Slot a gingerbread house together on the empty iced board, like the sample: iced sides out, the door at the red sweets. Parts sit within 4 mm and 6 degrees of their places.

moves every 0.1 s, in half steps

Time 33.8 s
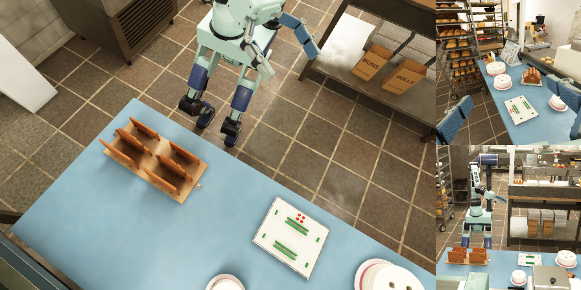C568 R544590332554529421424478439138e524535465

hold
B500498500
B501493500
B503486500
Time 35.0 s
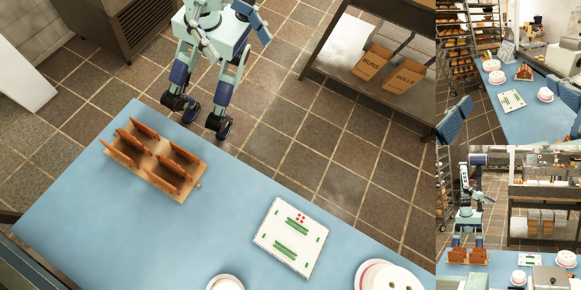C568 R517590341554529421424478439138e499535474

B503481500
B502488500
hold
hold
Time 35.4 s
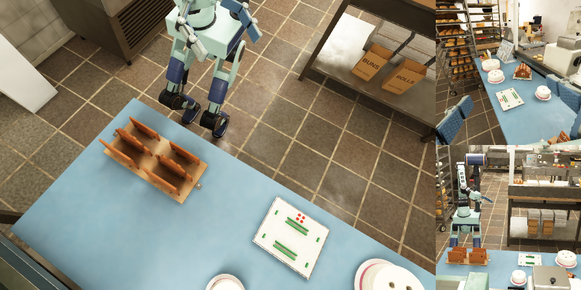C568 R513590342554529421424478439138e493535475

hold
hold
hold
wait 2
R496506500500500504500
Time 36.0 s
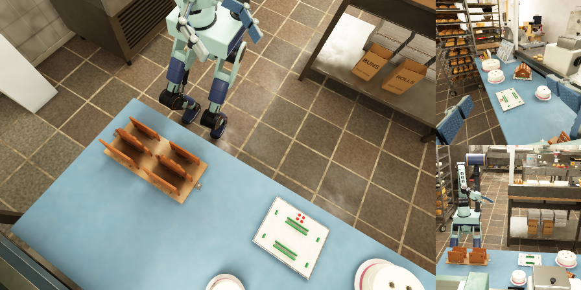C568 R513590342554530421424478439138e494535475

R490514501499498510500
R482524500498494518500
R474534502498492526500
R466544503499492532500
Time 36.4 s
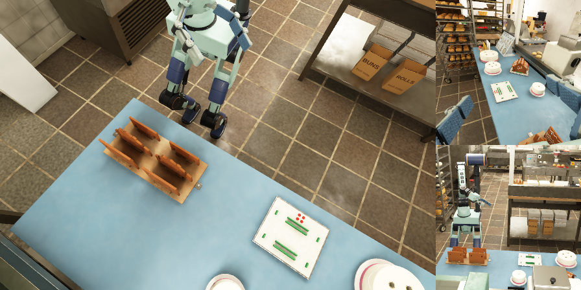C568 R509596342552537423431465436138e493534473

R457554506499488540500e489496483
R447562508500484546500e486494479
R437570513500482550500e488494475
R428576520501478556500e490494473
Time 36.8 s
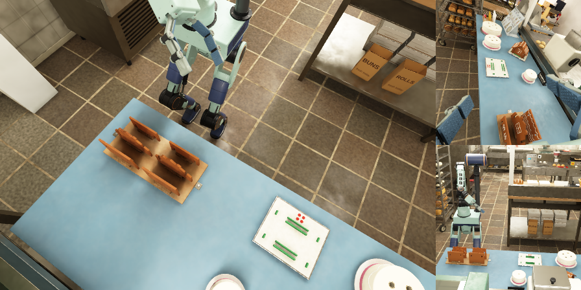C568 R497610345546553429456444430138e491533469

R417584527505472561500e489494469
R407588532507468563500e487494465
R394592543511464565500e485494461
R377596556515462565500
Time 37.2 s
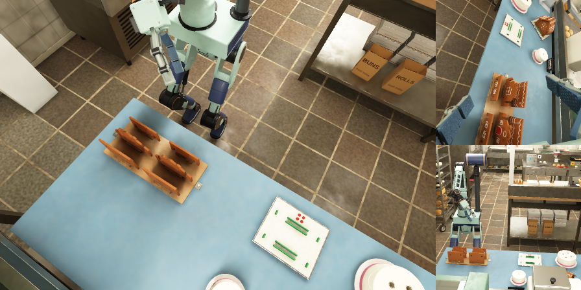C568 R475629353532575442505438422138e488531461

R356600570523464558500
R355594574531482537500
R387570559530510506500
R427544536522536482500
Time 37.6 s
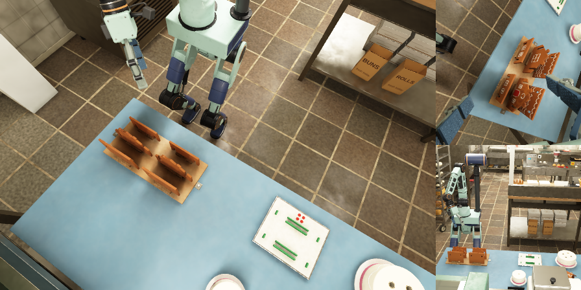C568 R449646366522589460520455413138e482531447

R452528516513550469500
R461520507509554465500e460508469
R462514501505554462500e454510478
R458510500504558458500e445510481
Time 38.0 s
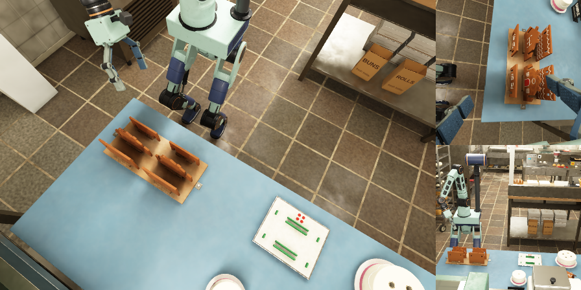C568 R440650368529584455472462412138e474533439

R456508498502554458500e447512486
R460504499499548462500e451512492
R458500498497546464500e450512500
R458498500495544465500e451512506
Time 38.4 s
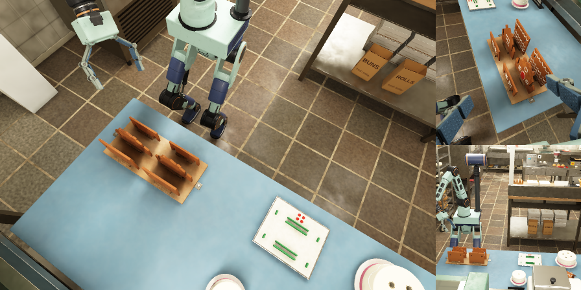C568 R431651367534575443434476429138e463535437

R458496500493540467500e455514508
R458494500492536471500e459514513
R460494501494532473500e463512515
R464492503494528475500e467510515
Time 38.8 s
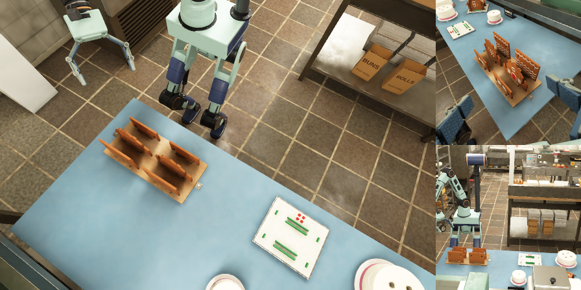C568 R422650367532565431414491450138e453538440

R468492503494522479500e473510514
R474494504493518483500e477508512
R478494504495516488500e483506511
R486496503497510492500e489504509
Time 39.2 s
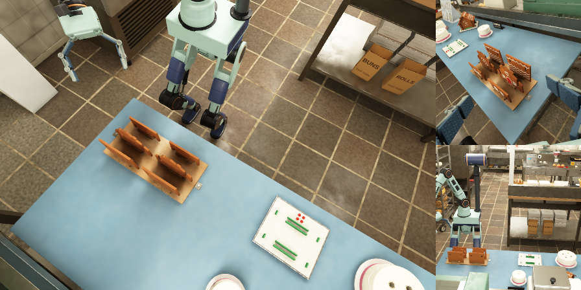C568 R417648368530558425407499462138e448540442

R492498501496506496500
hold
R500500500500500500500
hold
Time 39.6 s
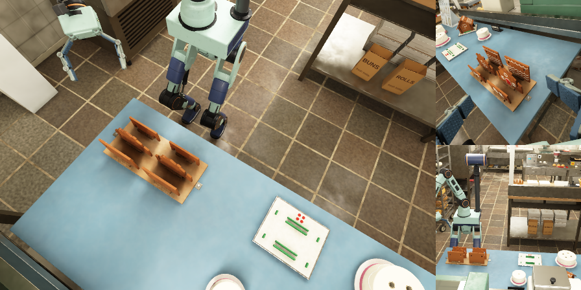C568 R416648368530557423407500464138e447541443

hold
R499512486500492500460
R496524472500482500460
R494534457502474500460
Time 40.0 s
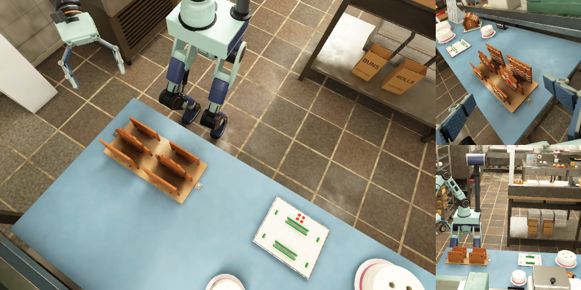C568 R416651365535557426409500458131e443543441

R494538453502470502460
R494542449500468502460
R494542451500468502460
R496542455502468502460
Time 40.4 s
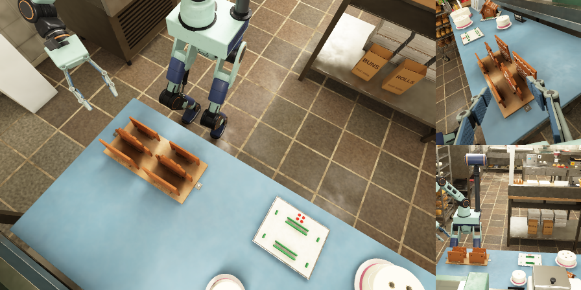C568 R414661353553558439424500435068e429555432

R498540458502468502472
R497534462500468500500
R501530468500470500500
R513530469500474502500
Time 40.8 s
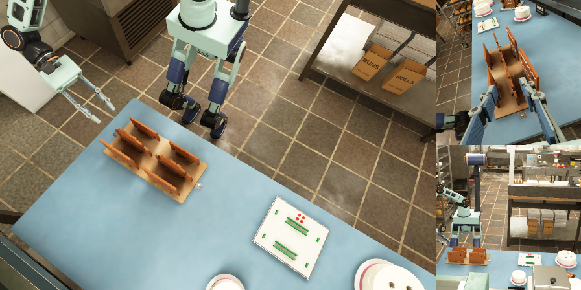C568 R414668346566559454442500418048e421568421

R525532468500478502500
R528530472500488502500
R524524480500496500500
R515510491
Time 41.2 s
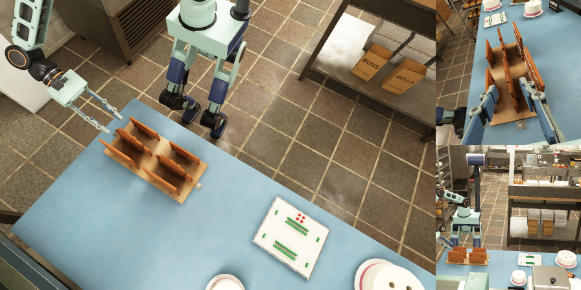C568 R420674340570559460450500414048e419574414

hold
hold
hold
R515510491500500502477
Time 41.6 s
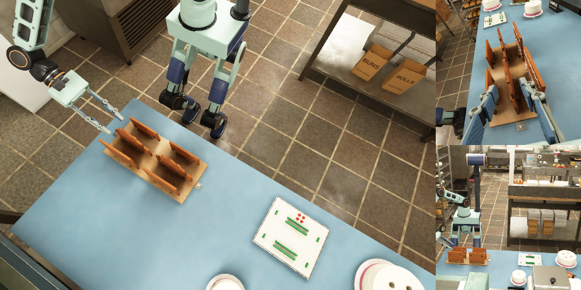C568 R420674340570559459449500414048e419574414

R530520480
R536526477
R532528481
R529526484
